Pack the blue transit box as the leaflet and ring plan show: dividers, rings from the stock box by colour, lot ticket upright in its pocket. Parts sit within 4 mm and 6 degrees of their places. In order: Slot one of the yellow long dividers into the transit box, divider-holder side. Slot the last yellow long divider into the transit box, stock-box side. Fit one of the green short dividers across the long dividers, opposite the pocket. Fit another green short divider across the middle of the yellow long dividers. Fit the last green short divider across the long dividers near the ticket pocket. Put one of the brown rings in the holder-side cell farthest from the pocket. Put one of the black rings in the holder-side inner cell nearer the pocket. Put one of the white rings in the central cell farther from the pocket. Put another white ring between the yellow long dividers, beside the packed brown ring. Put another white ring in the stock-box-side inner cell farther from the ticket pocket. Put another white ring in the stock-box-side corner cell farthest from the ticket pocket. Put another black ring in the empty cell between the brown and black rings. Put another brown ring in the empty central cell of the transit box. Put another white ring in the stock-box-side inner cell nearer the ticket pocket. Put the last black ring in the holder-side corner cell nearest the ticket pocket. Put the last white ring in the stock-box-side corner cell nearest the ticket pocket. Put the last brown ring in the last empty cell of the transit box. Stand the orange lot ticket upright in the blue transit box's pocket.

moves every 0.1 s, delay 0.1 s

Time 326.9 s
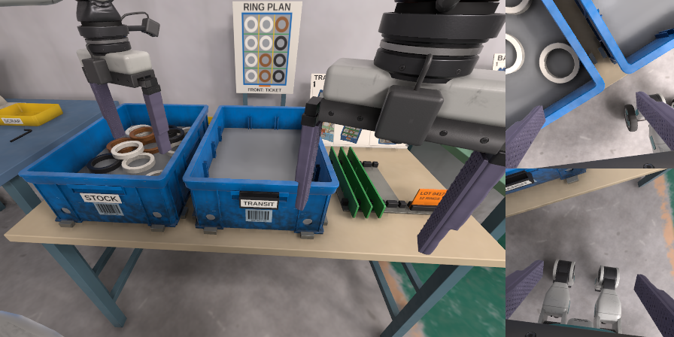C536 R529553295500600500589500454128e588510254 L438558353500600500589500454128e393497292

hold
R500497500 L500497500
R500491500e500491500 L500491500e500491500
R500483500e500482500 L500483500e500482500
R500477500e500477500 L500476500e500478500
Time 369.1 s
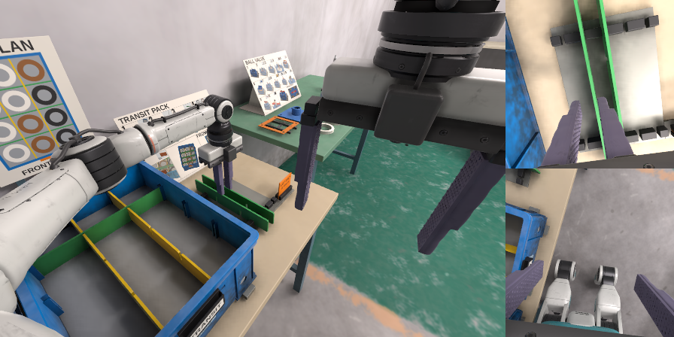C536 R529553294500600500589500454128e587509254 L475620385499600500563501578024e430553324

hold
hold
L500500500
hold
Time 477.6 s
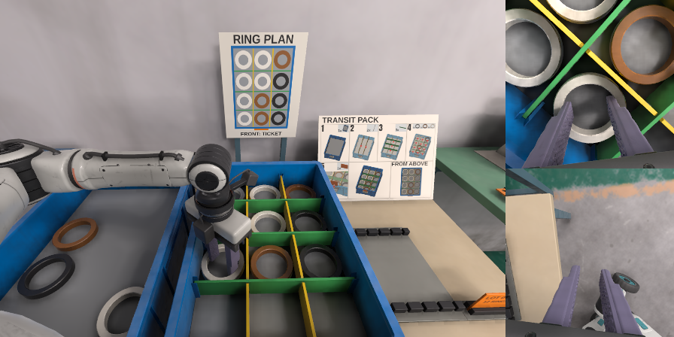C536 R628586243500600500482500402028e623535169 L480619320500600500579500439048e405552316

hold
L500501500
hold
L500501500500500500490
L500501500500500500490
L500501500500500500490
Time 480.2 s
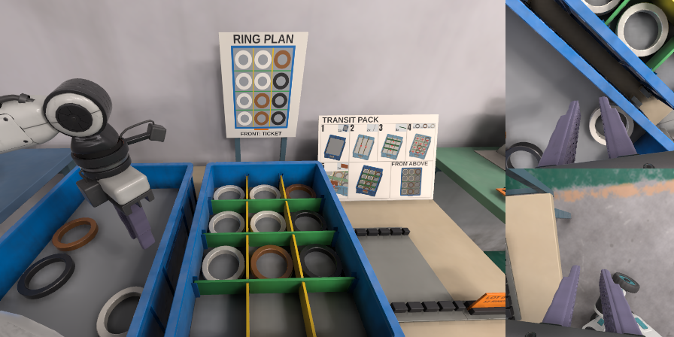C536 R628586243500600500482500402028e623535169 L443593318501600501580500440028e374538287

L450511497
L451514498
L451518497
L452519497
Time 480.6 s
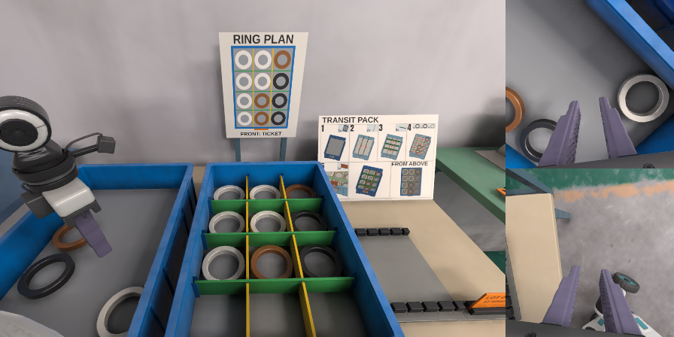C536 R628586243500600500482500402028e623535169 L418599316501600500580500440028e366534264

L452520497e498495466
L452520497e499499470
L454520498
L457518498
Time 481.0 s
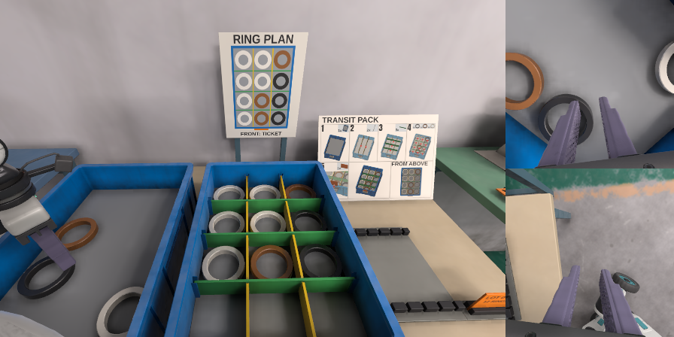C536 R628586243500600500482500402028e623535169 L397608315501600500580500440028e364532248

L465514498
L476510498500500501500
L488505499
hold
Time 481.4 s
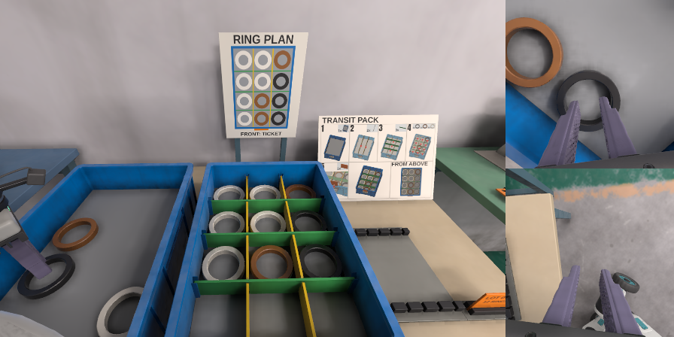C536 R628586243500600500482500402028e623535169 L384614314500600500580500440028e365531243

hold
hold
L501507501
L501515501
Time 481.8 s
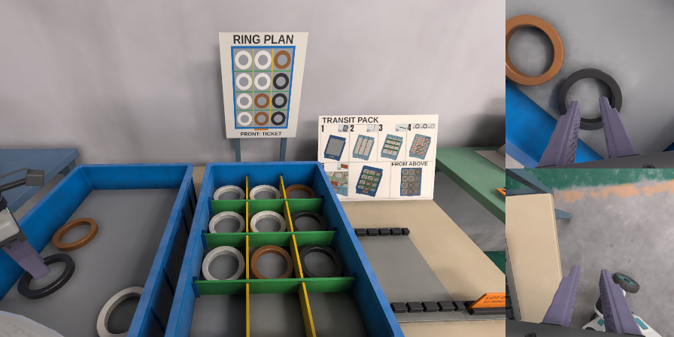C536 R628586243500600500482500402028e623535169 L383614314500600501580500440028e365531242

L501517501
L501514501500501500500
L501508500
L500502500500500500500
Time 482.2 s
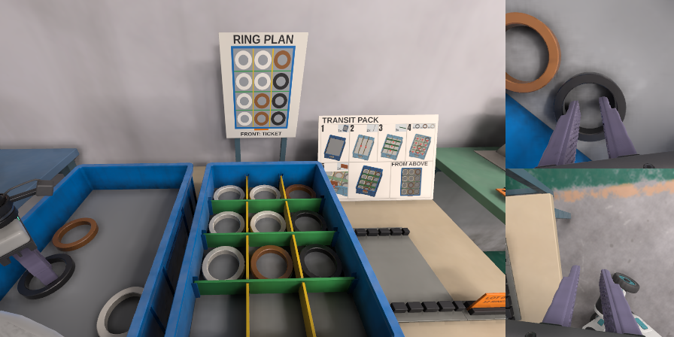C536 R628586243500600500482500402028e623535169 L384620314500600500579500439028e365531245

L500500500
hold
L500500500500500500523
hold
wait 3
